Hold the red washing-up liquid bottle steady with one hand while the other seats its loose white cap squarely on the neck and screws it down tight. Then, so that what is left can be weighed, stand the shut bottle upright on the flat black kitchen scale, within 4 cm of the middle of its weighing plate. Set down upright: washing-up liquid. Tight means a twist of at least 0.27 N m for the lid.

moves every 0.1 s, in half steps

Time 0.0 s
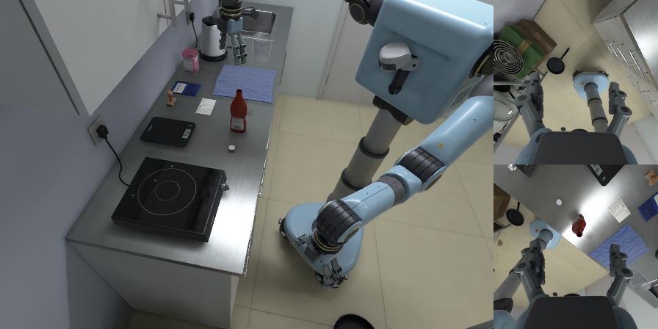C550 R489630492500600500444500583104e543534537 L551683320501600500443500582104e615635365

hold
R501504502 L501504502
R501518502e500518500 L501518502e500518500
R500536500e499536498 L500536500e500536500
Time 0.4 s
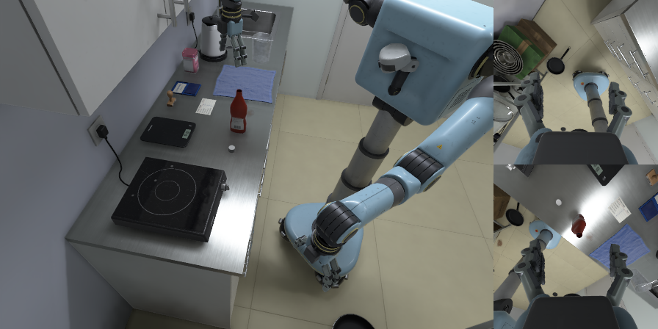C550 R490633492500600500444500583104e543535537 L551686320501600500443500582104e615637365

R502548499e499546498 L500550500e500546500
R500550500e497546500 L500550500e500546500
R500546500e498544501 L500544500e500544500
R501536502e501542502 L501536502e500542500
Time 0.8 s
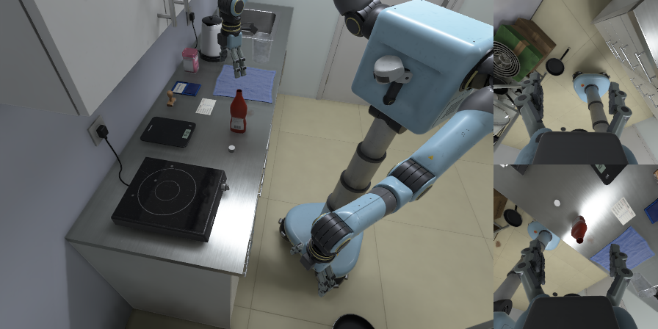C550 R489643492500600500444500583104e542545537 L551696320501600500443500582104e616646365

R503520500e505530503 L500520500e499534498
hold
hold
R500498500 L503498500
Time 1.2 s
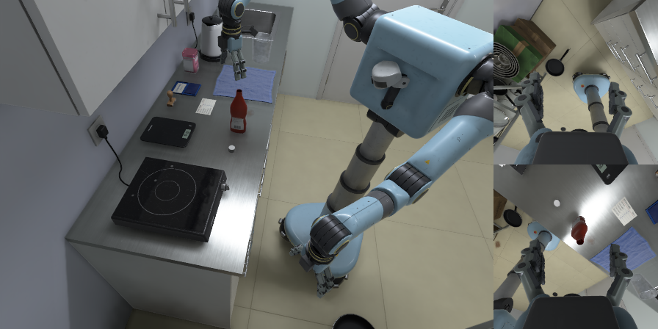C550 R490645492500600500444500583104e543549537 L551697320501600500443500582104e615651365

hold
hold
R520512512503506503500
R540526521505512506500
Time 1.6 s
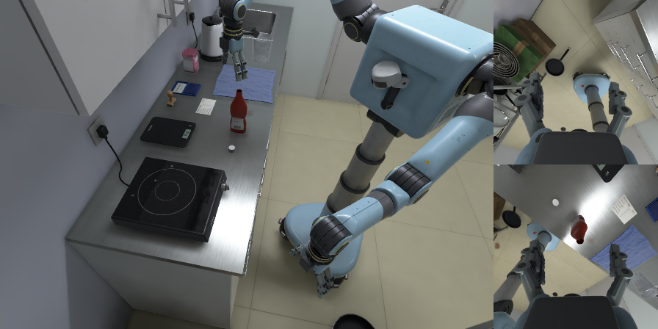C550 R492647493499600501446498584104e543550539 L551698320501600501443500582104e615651365

R558538530506516511500
R565546535508518514500
R570556533510522515500
R569564529510524515500
